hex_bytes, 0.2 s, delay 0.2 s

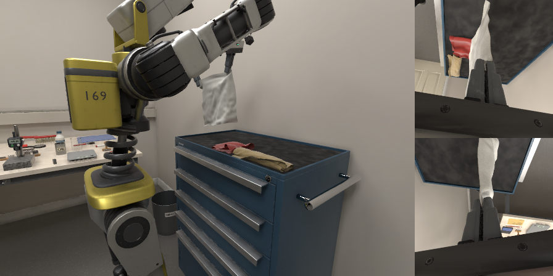R 89 -122 907, -14 93 35, -61 20 -77, 2. L -45 -73 1085, 34 88 -32, 78 -7 63, 2. Base. Camera 614, 0 20 98, 100 0 0

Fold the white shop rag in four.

7F383789F8007AD97FF928377FD7818128E582AF90800800800
